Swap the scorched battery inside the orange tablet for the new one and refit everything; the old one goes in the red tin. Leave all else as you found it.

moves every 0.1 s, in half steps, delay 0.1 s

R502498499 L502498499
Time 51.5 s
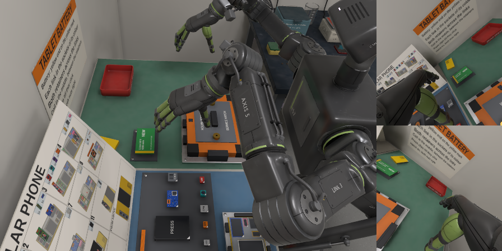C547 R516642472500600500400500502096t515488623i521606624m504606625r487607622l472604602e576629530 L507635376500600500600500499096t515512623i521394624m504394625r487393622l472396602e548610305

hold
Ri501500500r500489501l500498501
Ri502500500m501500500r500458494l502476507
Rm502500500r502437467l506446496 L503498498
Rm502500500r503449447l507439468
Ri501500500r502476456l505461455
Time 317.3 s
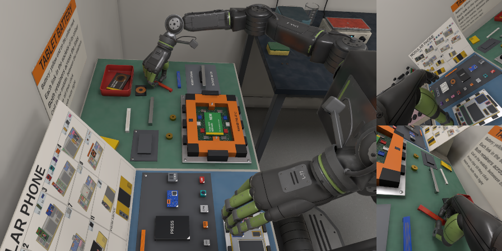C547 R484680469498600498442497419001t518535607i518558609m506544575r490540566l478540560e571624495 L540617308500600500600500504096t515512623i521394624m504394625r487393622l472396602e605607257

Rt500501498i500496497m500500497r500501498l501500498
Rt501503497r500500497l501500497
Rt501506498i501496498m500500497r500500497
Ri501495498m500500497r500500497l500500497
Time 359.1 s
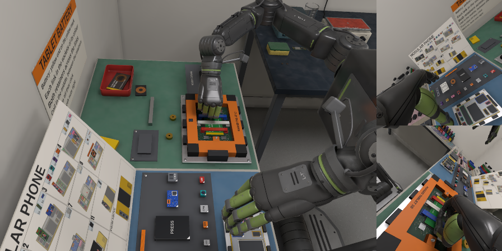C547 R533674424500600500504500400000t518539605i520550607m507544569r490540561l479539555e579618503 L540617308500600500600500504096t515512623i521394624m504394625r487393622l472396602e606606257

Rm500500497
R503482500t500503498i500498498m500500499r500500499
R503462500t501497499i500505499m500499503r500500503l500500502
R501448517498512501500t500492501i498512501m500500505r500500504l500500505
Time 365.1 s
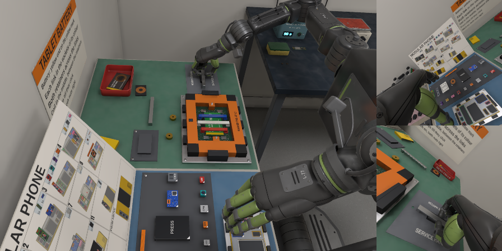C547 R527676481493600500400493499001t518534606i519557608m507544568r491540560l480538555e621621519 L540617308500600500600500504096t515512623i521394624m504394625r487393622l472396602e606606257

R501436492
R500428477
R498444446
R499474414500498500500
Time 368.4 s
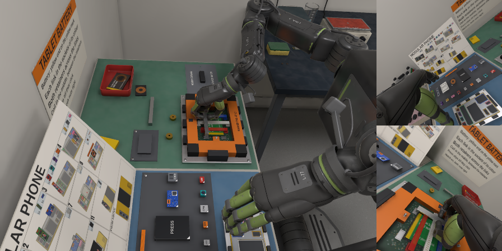C547 R525672417493600497400493498001t518534606i519557608m507544568r491540560l480538555e570618495 L540617308500600500600500504096t515512623i521394624m504394625r487393622l472396602e606607257

R502506499500502500500
R502506499
R503504500500502500500
R503504500
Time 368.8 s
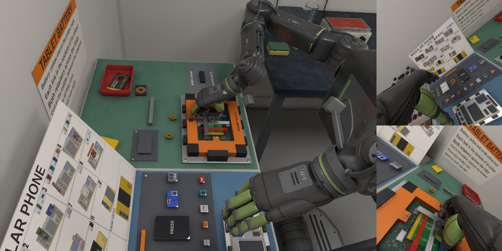C547 R526674417493600497400493500001t518534606i519557608m507544568r491540560l480538555e570619494 L540617308500600500600500504096t515512623i521394624m504394625r487393622l472396602e606607257

R503504500
R501504502
hold
hold
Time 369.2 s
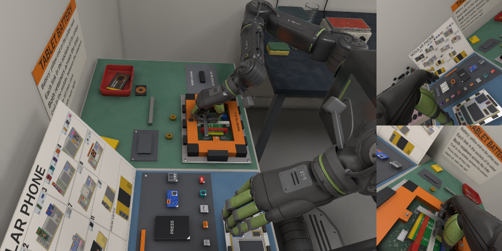C547 R526674417493600497400493500001t517534606i519557608m507544568r491540560l480538556e570620494 L540617308500600500600500504096t515512623i521394624m504394625r487393622l472396602e606606257

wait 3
Rt500502499i500497499l500499500
Rt501500500i500499500l500500501
Rt500498500i500502500l500501500
R502500503t500496500i500504500l500501500
hold
Rt500499500i500504500m500500501r500500501
Ri499502500m500500502r500500502l500500502
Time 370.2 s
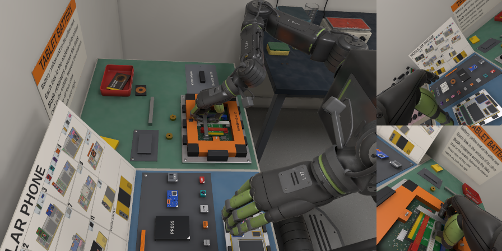C547 R526675417493600497400493500007t517530606i519561608m507544568r491540560l479538555e570620494 L540617308500600500600500504096t515512623i521394624m504394625r487393622l472396602e606607257

Rm500500504
Rr500500503
R501496502m499500503l500500502
R501494502
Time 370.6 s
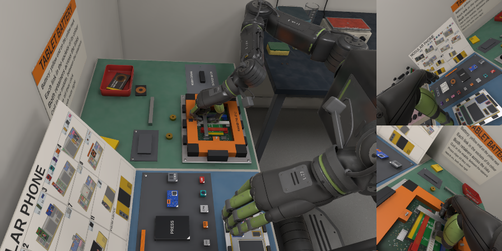C547 R526675417493600497400493500007t518531606i518562608m507543572r491540564l479538558e570620494 L540617308500600500600500504096t515512623i521394624m504394625r487393622l472396602e606606257

R503490500m500500502r499500502
R503490500l500501501
R501492502
R501494502r500500501
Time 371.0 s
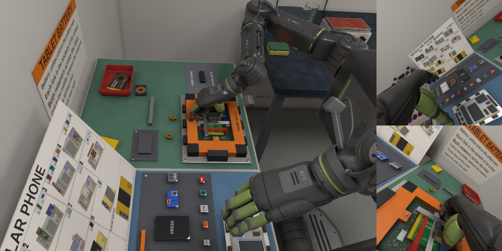C547 R526673417493600497400493500007t518531606i518562608m507543574r490540565l478539559e570619494 L540617308500600500600500504096t515512623i521394624m504394625r487393622l472396602e606606257

hold
hold
hold
R503498500500498497500t500505500i501495500
R503496500502498496500
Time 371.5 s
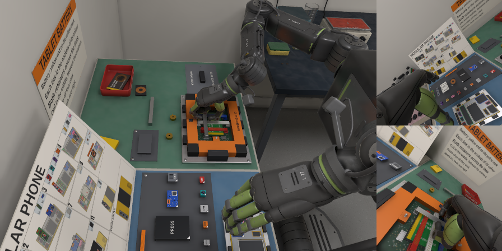C547 R526673417494600497400494500005t518532606i518561608m507543574r490540566l478539560e570619494 L540617308500600500600500504096t515512623i521394624m504394625r487393622l472396602e606607257

R500496500504498495500i501495500
R501498502502496493500i500495500
R503498500502496493500t500501500i500495500
R503496500502498496500t500496500i500495500
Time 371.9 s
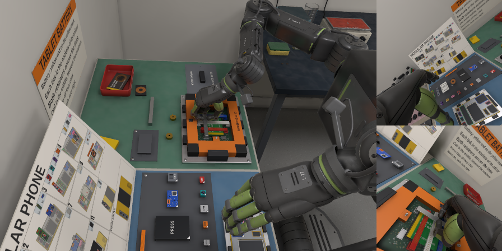C547 R526673417499600499400499498000t518536606i519555608m507543574r490540566l478539560e569618493 L540617308500600500600500504096t515512623i521394624m504394625r487393622l472396602e606607257

R501500502t500499500i500499499
R501508502t501503499i501497498m500500498r500500498l501500499
R501516502502500499500t500504500i500498500m499500500r500501500l501500500
R503518500t500504501
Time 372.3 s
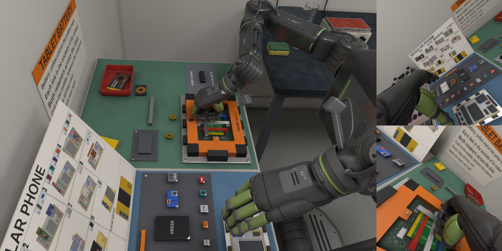C547 R526674417499600500400499497000t518537605i520551606m506543573r490540565l479539559e569619493 L540617308500600500600500504096t515512623i521394624m504394625r487393622l472396602e606606257

R504522502t500503501m500500501r500500501
R504530502
R504534502t500503501e498508501
R504538502
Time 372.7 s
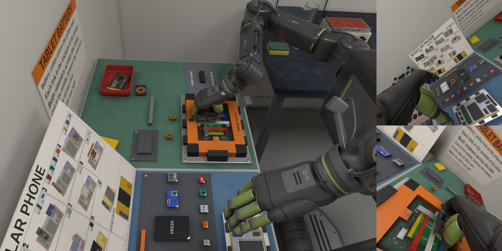C547 R526675417498600499400498497000t518538605i519551606m507543574r490540566l479539560e569619493 L541617308499600500600501504096t515512623i521394624m504394625r487393622l472396602e606606257

hold
R502534503
R502524503t500499501i500501502
R502510503t500502500i500499501m500500498r500500498l500500498
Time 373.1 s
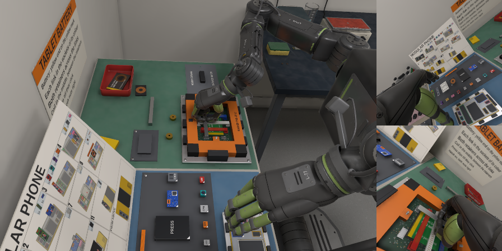C547 R526675417498600500400498497000t518538605i519552606m507543574r490540566l479539560e569619493 L541617308500600500600500504096t515512623i521394624m504394625r487393622l472396602e606606257

R501496502t501504498i501496499m500500497r500500497
R503484500m500500497l501500497
R503482500t501505498i501496498m500500497r500500497
Rm500500497r500500497l501500497
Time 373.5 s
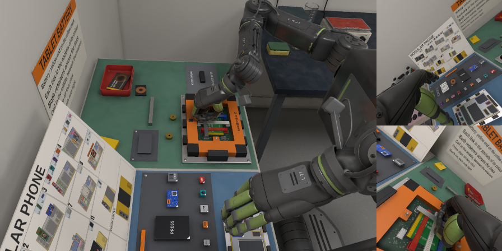C547 R526673417500600500400500497000t518539605i520550606m507543570r490540563l479539557e569617493 L540617308500600500600500504096t515512623i521394624m504394625r487393622l472396602e606606257

Rm500500497r500500497
Ri500496498m500500497r500500497l500500498
R501498502m500500497r500501497l500500498
Rt500505498m500500497r500500498
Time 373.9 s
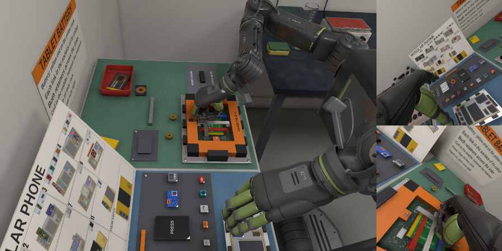C547 R526672417500600500400500497000t518540605i520550606m507543567r490540559l479539554e569617493 L540617308500600500600500504096t515512623i521394624m504394625r487393622l472396602e606606257

R501482502t500503499i500498499m500500499
R501462502t500498500i499505501m500500504r500500503l500500503
R482452509t500492502i499512501m500500508r500500504
R453452518500500497500t500491502i498512501m500500508
